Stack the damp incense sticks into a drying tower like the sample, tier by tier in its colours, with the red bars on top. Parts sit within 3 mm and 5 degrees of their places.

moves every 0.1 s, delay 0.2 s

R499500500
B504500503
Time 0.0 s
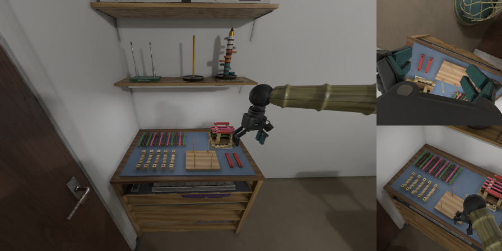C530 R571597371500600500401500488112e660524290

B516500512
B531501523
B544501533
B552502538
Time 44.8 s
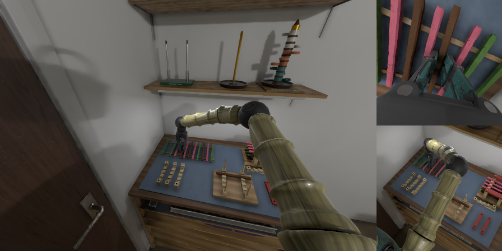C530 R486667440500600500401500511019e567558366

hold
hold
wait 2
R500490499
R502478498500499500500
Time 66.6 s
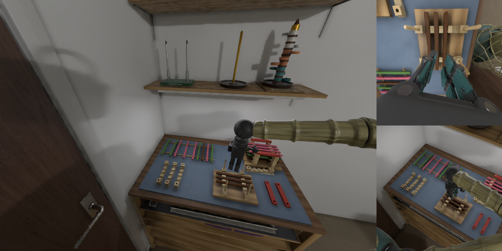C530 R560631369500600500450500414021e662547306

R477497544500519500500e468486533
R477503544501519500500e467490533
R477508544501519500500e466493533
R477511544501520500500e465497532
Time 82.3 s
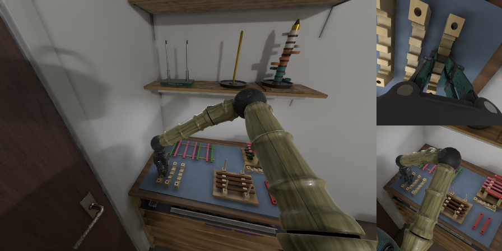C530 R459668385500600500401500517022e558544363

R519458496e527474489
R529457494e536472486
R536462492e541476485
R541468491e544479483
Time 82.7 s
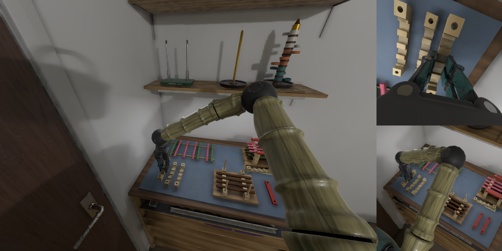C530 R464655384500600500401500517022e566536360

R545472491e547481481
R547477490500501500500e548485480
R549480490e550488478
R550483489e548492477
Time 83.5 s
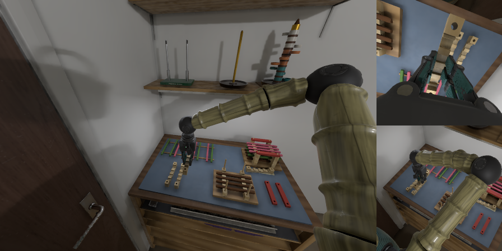C530 R501633377499600501402499518022e606522343

R552492489e548505469
R552493489e547507467
R552493490e547510465
R553495489e546514463
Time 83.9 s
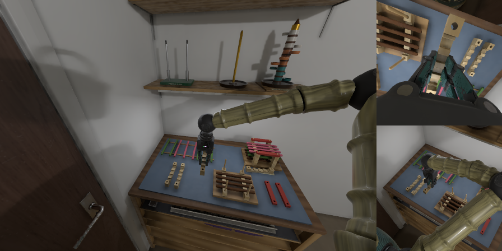C530 R524629372499600500402499519022e627523330

R552496489e544516462
R552498489e544520460
R552499489499501499500e541523460
R552500489e539526459
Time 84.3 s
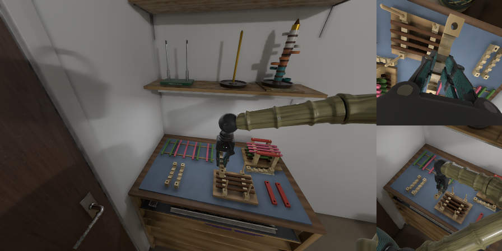C530 R546626368499600500402499519022e648529314

R551501490e536530459
R545503491
R537505492
R522508495
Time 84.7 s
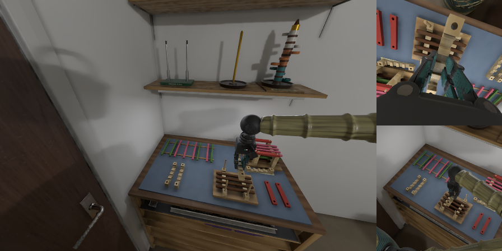C530 R568626364499600500402499520022e665541296

R509511498
R502510500
R500507500
hold
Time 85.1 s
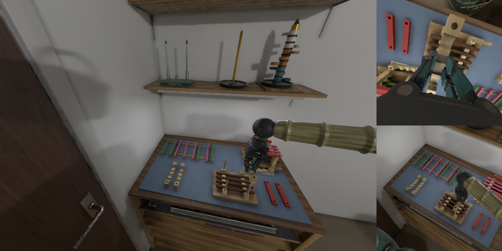C530 R579629362500600500402500520022e672549288

hold
hold
hold
hold
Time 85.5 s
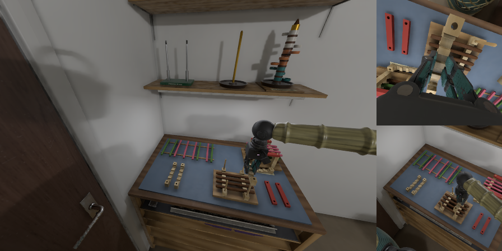C530 R580631362500600500402500520022e672549288

R499503501
R499507502
R499509501
R499511500
R499520499
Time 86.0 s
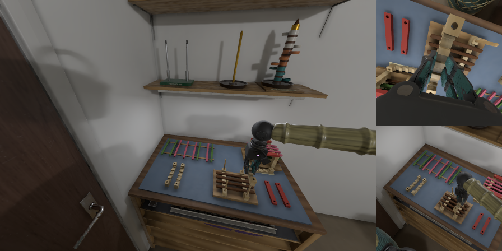C530 R579632362500600500402500520022e672549289

R499529500e499510508
R500535501e499512509
R500535500e498508509
R500528499
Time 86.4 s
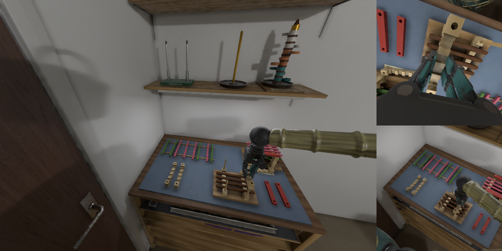C530 R579641363500600500402500519022e671551291

R499519500
R499511500
R500507499
hold
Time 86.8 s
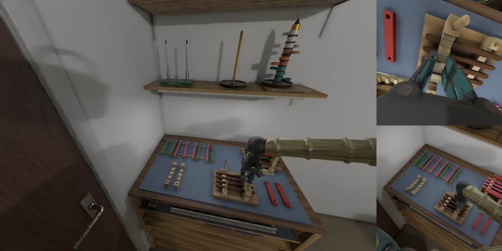C530 R579653363500600500402500519022e670553295

hold
hold
R499500500500500500510
R499500500500500500507
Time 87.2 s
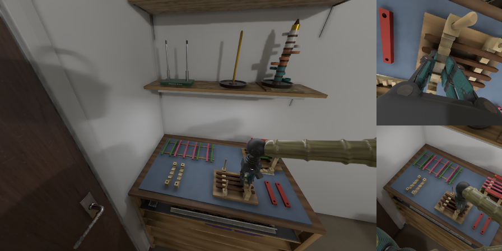C530 R579655362500600500402500519022e670554295

hold
hold
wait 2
R500490500
R499478500
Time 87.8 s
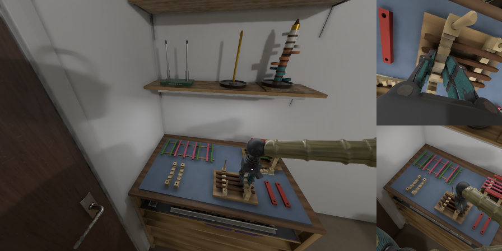C530 R579655362500600500402500519029e670554295

R498464499
R495458499500500500503e502492491
R479467503e490482510
R461482507e474470532
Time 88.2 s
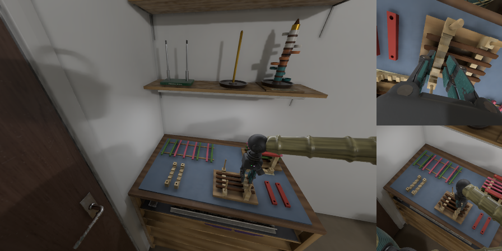C530 R579647362500600500402500519029e670552293

R450494511e464466544
R448498511e462472544
R449500509e461477543
R451502509e460481541
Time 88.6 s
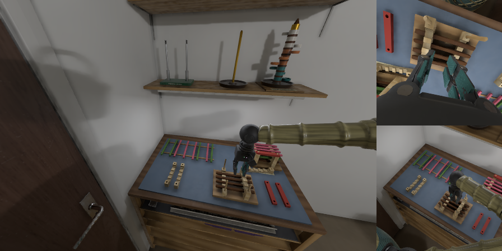C530 R565638365500600500402500520032e661541302

R450504511e458485540
R449505511e456488538
R449506510501501500500e455491537
R449506510e455493535
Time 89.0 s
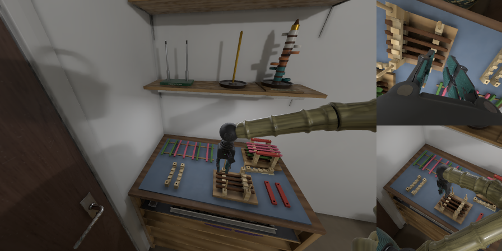C530 R544638369500600500402500519032e643532321

R450507510e455496533
R450508510500500501500e454498531
R450508510e455500528
R450510510e454503527
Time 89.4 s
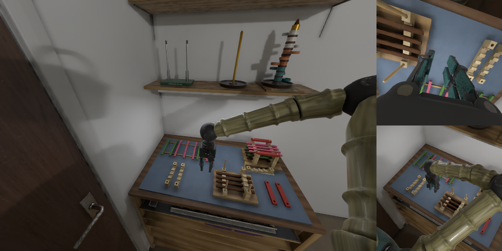C530 R522641373501600500402501520032e623528336

R450512510e453505525
R453513510e455507522
R458515508e460510520
R468515507e469509515
